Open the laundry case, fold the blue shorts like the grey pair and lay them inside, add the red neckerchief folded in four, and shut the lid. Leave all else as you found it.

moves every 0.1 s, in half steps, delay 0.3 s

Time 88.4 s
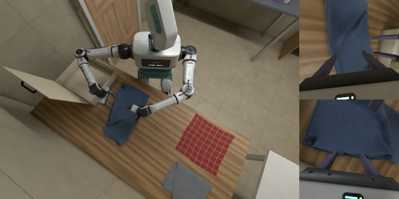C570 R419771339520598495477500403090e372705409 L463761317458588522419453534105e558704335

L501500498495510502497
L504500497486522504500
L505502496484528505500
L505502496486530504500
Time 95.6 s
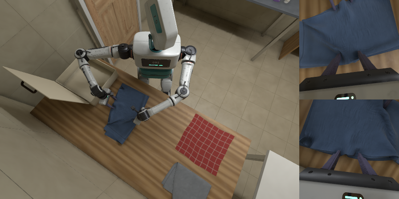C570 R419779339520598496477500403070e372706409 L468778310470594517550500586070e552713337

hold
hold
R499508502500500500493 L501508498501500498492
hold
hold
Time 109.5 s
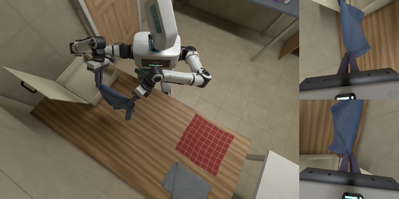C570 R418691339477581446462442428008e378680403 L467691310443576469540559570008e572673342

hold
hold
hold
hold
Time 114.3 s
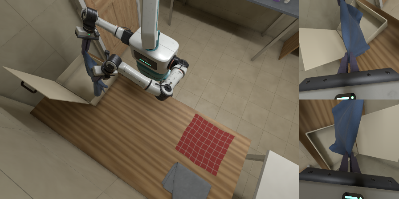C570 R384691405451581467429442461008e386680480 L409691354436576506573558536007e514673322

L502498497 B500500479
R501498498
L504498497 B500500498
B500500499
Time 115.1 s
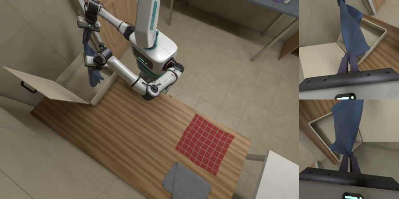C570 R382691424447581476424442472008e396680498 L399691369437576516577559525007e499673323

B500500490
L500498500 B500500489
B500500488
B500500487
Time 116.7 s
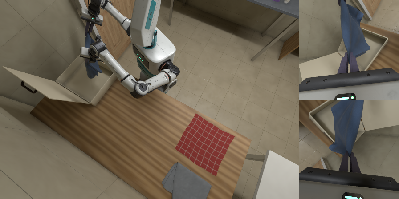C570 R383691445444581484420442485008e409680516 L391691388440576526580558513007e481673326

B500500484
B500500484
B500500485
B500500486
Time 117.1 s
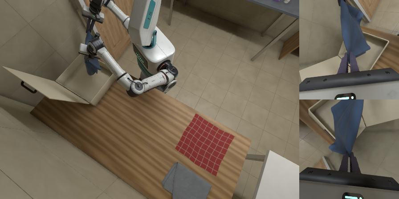C570 R384691451443581487420442489008e412680520 L390691394442576528581558509007e477673328

B500500487
B500500488
B500500490
B500500491
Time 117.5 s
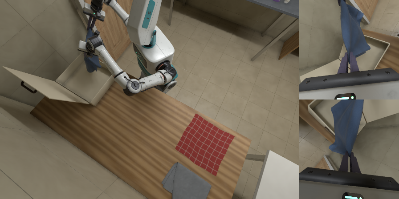C570 R385691456442581490419442492008e417680524 L388691399443576531581558505007e473673329

B500500492
B500500493
B500500495
B500500497
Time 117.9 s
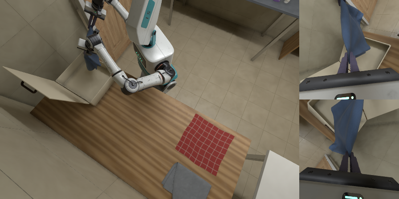C570 R386691460442581491419442495008e420680527 L387691403444576533581558503007e469673330

B500500498
hold
hold
hold
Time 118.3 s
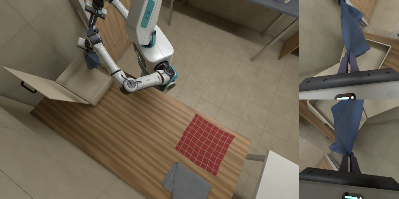C570 R386691462442581492419442496008e421680529 L387691405445576534581558501007e468673331

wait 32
R495500497499498502500 L500500496499498502500
R489500491501496503500 L498500492499496502500
R480500486501492503500 L496498486501492503500
R474498481503490504500 L495498481500490504500
R466498474502488505500 L495498476500486504500
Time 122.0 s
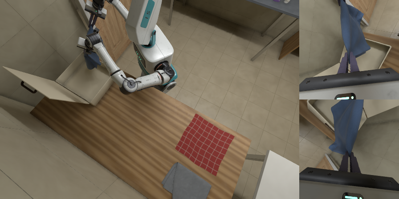C570 R386691462442581492419441496008e422680529 L387691405444576533581559502007e468673331

R460498468501486507500 L495498472500484504500
R454498463501484507500 L493498468499480506500
R452500459501482507500 L492500466497478505500
R449500455501480507500 L492500466497478505500
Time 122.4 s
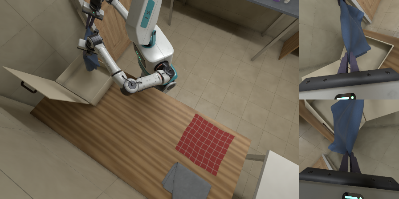C570 R380691458441580489421440489008e420680528 L386691401440575529579561508007e469672329

R449498455501480507500e489498487 L492498466497478505500
R450498454501480507500e489494482 L494498467499478506500
R451498452501480507500e487496481 L495500468500478504500
R452500450502482505500 L494500467498478503500
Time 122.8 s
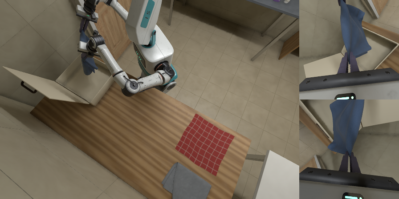C570 R370691450439577481426437478008e417681524 L384691394434573518575564519007e472671327

R453498448502482505500 L493498468498478503500
R453498448502480505500 L494498469499478502500
R454498447502480505500 L494498469500478500500
R453500441503480504500 L494500469498476499500
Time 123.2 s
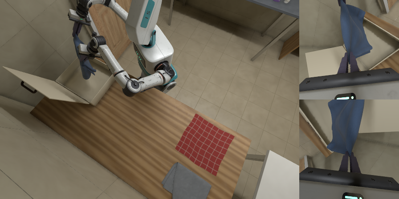C570 R359691440440575474432434467008e414679520 L382691387429570506568566531007e473669327

R452500439504480505500 L494502467499474502500
R452502434503478506500e481490452 L494502467499474502500
R453502432503478506500 L494502467500472500500
R454502431503480506500 L493502468500472500500
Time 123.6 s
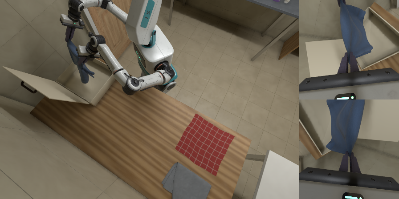C570 R347691426444575466440434455008e407678509 L380691380429570492561567543007e473666330

R456504432503480506500 L494506469500474500500
R461506434502480505500 L493508471499476502500
R466508442502482505500 L492506473499478502500
R472508452502486505500 L493508480500482500500
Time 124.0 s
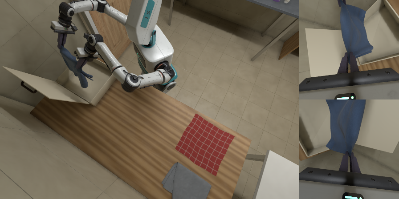C570 R338692413447575460449434445008e404677500 L379692373432570479552567553007e472665333

R477510459500490504500 L495510481500486500500
R482514467499492502500 L495516484500490500500
R487522474502494501500 L494524485500494500500
R488534480503496499500e497508485 L495536488503494499500
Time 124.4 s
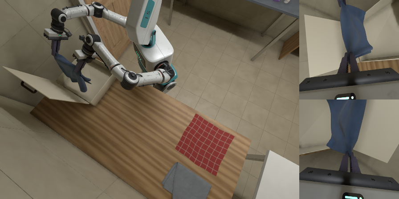C570 R330694401451574454459434437008e400678488 L377694368436570469543567561007e470664336

R489546482503496499500e495510488 L497546489504494497500
R492552486505498498500 L498550492504496497500
R494552490505498498500 L497550494505498498500
R497544494504498497500 L498546495
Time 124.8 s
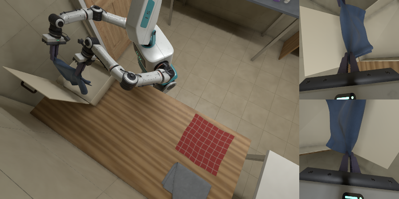C570 R327699395453574452462434435008e399679482 L375699364438571465539566564007e469667336

R499538497 L499538497504500497500
R500528500503500499500 L502528501
R500520500 L502516501
L503508499
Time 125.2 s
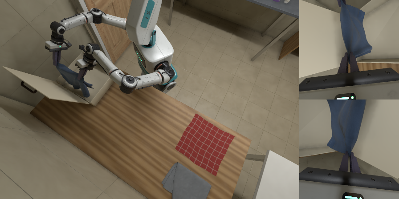C570 R325710392455577454463437432008e398683480 L374710363440573466539563567007e467672333

hold
hold
hold
R499500502 L500498500
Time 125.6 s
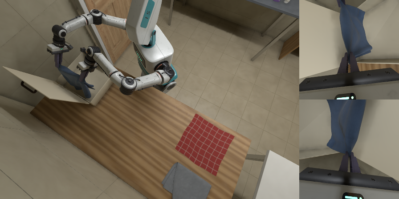C570 R325715392456578455462438431008e397685480 L375715363441574467540562567007e467674332

hold
hold
hold
hold
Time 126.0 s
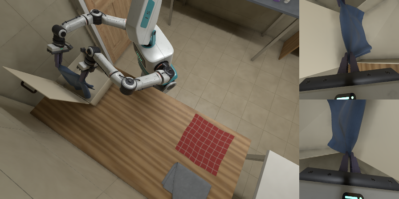C570 R325715392456578455462438431008e397685480 L374715363441574467540562567007e467674332

L502498501500498500500
hold
hold
hold
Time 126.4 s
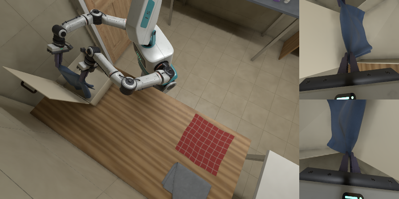C570 R325715392456578455462438431008e397685481 L374715363441574467540562567007e467674332

L500500500
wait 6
R497506496 L500504496
R495514493 L496512491
R492522489 L493524487
R492530489 L493530487
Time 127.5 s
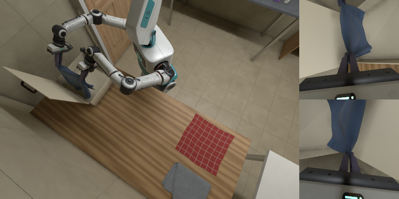C570 R325715392456578455462438431008e397685480 L374715363441574467540562568007e467674332

R494538490 L496536491
R497542494 L498540495
R501542503 L501544503
R506542510e497512521 L506544510
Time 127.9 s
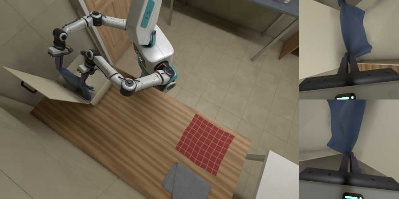C570 R324721390456578455462438431008e396687479 L373721360441574467540562568007e466676331

R512540520 L513538519
R515534527 L518534526
R518530533501498498500 L519530531501498498500
R520528534 L522526535499498497500
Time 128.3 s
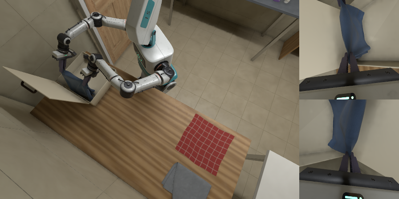C570 R324730391456577455462438431008e396691481 L373730361441574467540562568007e465680329

R520526534499498497500 L522526535499498497500
R518528533500498496500 L520528534502498497500
R518530533503498495500 L517530530502498497500
R516532532505498496500 L519532531503498495500
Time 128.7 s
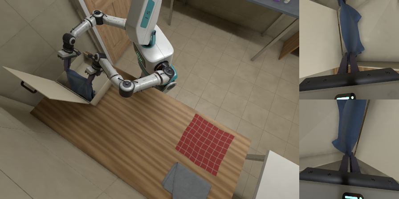C570 R328737397457578454463438431008e396694490 L378736368442574466540562568007e463682331

R516532532505498496500 L519532531503498495500
R517532530503498495500 L517532530506498494500
R517532530504498493500e506504522 L517532530506496494500
R517534530506498494500e508502523 L517532530504496493500
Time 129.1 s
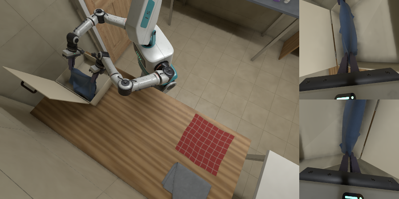C570 R332743404460580455462441429008e398697498 L382743375445577467541559569007e461684335

R516532529505498496500 L517532530503498495500
R516534529506498494500 L517534528505498496500
R517532528506498494500 L517534528506498494500
R518532529506498494500 L517534528507498492500
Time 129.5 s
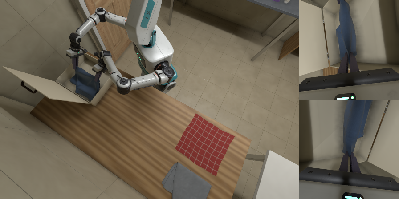C570 R336751411464583457460445427008e399699503 L386750382449580468542555572007e458687338

R517534530507498492500 L517534530507498492500
R516536529508498491500 L517534530507498492500
R517536528508498491500 L517534528507498492500
R517534528508498491500 L517534528508498491500
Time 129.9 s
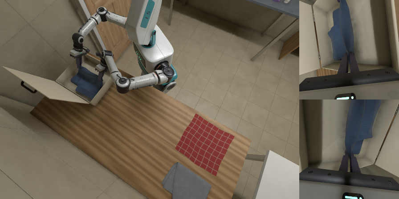C570 R340758417468586459459449424008e401701508 L389758388453584471544550575007e456691341

R516534529509498492500 L517534528509498489500
R514534528510498490500 L517534528509498489500
R514530524509498489500 L514530524508498491500
R512526520508498491500 L512526520508498491500
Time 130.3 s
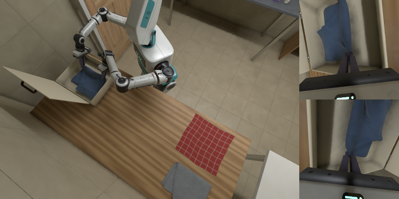C570 R344765423475590464457456421008e402703510 L393765394459588474546544578007e454695344

R509520517506498494500 L509520517507498492500
R505514512505498496500 L507514513
R502508508 L505508507502500497500
hold
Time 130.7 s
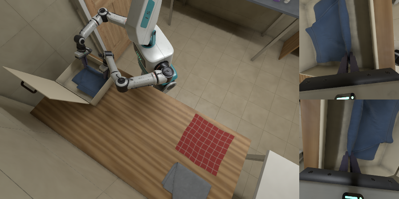C570 R347772428482593469455464418008e402704510 L396772399466592479547536580007e453699347

hold
hold
R501504503506500497528 L503504504506500497528
R502504505513500493531 L503506504513500493531
R503502506518500492500e486486464 L504504505517500491500
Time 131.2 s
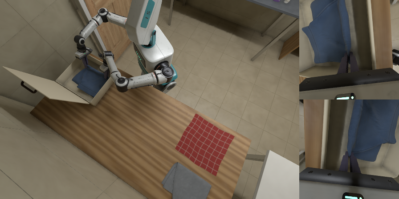C570 R347773429484594469455465418008e402705510 L396773400468592479548535581008e452701347

R505500507521500491500 L503500506520500488500
R507492508519500490500 L506494510520500488500
R510488515519500490500 L510488515520500488500
R513484521517500491500 L512482520514500492500
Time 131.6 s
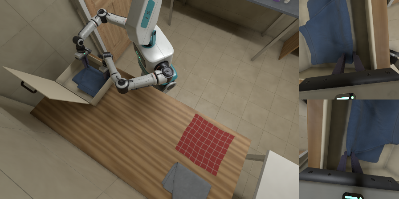C570 R348774430488597479454476415037e399703504 L397774401472595488549525583039e453703343

R513478521510500494500 L513478521510500494500
R511470518505500498500 L511470518
R508460511 L508460511
R501444503496500503500e506476510 L503446504495500502500
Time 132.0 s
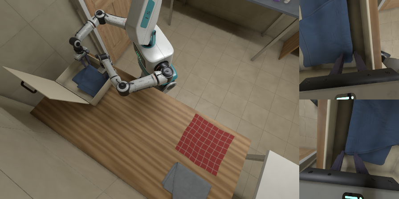C570 R350771433495599490453489413039e398701500 L399771404479598499551511586039e454704341

R497432496488500505506e510472519 L497432496490500506506
R494420485482500508500 L495420488482500511500
R491412479478500511512 L493412480477500512512
R490414474475500511500 L488414473474500513500
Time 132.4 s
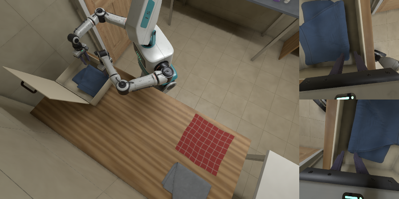C570 R351763435495599491452490413039e399697502 L401763406480598500551510586039e454700342

R489422471475500511500 L487420470477500512500
R488434473480500512500 L488434473480500512500
R490450476483500509500 L490450476483500509500
R493474487490500506500 L493474487490500506500
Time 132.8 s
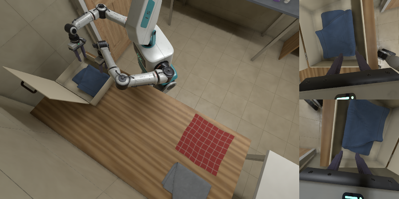C570 R349744431487596476454473415051e402693507 L399744402471595486549527583051e455687347

R497492496 L497492496
hold
hold
R502504492
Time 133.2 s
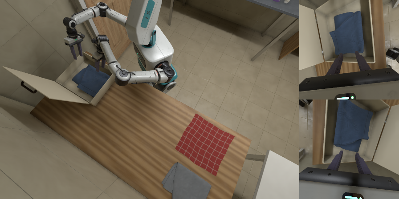C570 R347733427481591465456460420051e403692509 L397733398465590475547540579051e457679349

R503506483497500501494
R502510471496498500500e496498491
R502512464494498499488
R503518454494500499500
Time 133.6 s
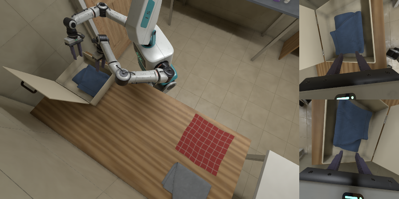C570 R348734425480591464456459420051e403692509 L397733398465590475547541579051e457679349

R506522448493500501482
R505524446493498501500
R504526445491498500494
R503528446491498500500
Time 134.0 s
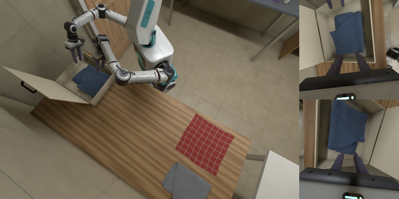C570 R348737417481590460457456421033e401693506 L397733398465590475547541579051e457679349

R503530449491498500494
R502530451491498500500e492510477
R500532452491498500497
R500532452
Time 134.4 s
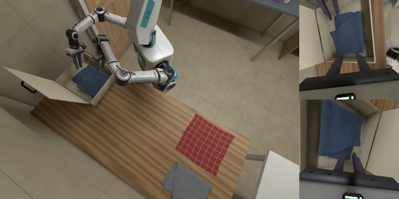C570 R349743405482587455458451423021e399696500 L397733398465590475547540579051e457679349

R503536454497500501500
R505538455
R504542456499500502495
R498544460
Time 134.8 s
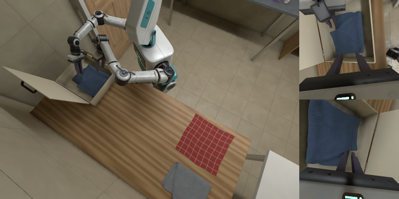C570 R349750394483585450459448425018e397698495 L397733398465590475547540579051e457679349

R490544465
R481540469
R473538471e498514462
R468538471
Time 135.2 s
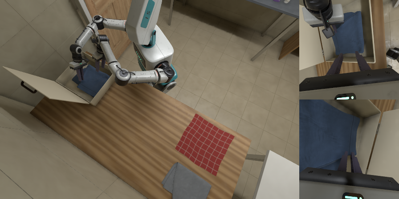C570 R348759385482585450459447426013e395702487 L397733398465590475547541579051e457679349

R467536472
R471534479
R475528484
R481520489
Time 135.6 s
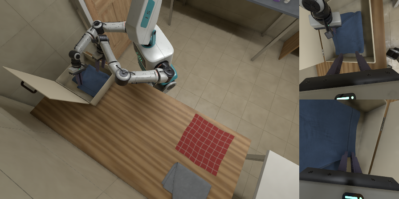C570 R342768379482585450459447425013e394706478 L397733398465590475547541579051e457679349

R486514492
hold
R496504500
R497504501
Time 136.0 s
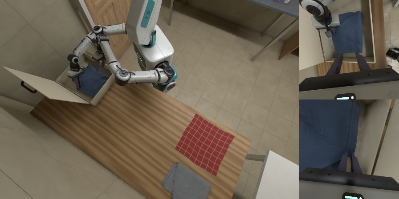C570 R337773375482585450459447426013e394711469 L397733398465590475547541579051e457679349

hold
R499502502500500500503
R499490502500500500503
R500474504500502500506
R503452511
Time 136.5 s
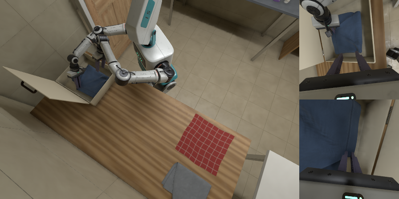C570 R337773375482585450459447426013e394711469 L397733398465590475547541579051e457679349

R505436516500500500507
R505430528504500497500e501456523
R507432541506500497506
R506436554509498496500
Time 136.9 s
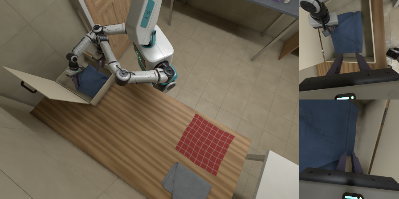C570 R337768377482585450458447426019e394708471 L397733397465590475547540579051e457679349

R503440568510500494506
R503446575508500493500
R506450579507500495504
R509458578512506495500
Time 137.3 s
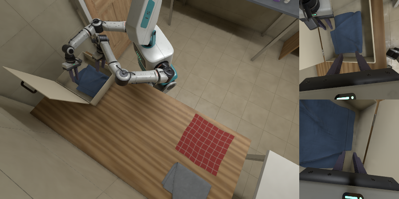C570 R339753385483587453458451424031e394700477 L397733397465590475547540579051e457679349

R510464577512514495503
R511470578514520496500e513472546
R513472583514524496504e515472547
R516472585514524496500e518474549
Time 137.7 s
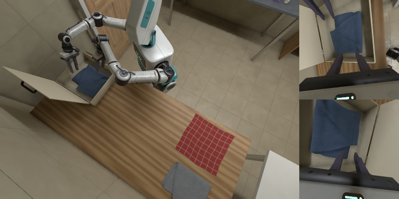C570 R341741404486591461453459422044e396693490 L397733398465590475547540579051e457679349

R519476584514524496500e520482550
R521482581514522496500
R520488575511520497504
R515492559508516498500
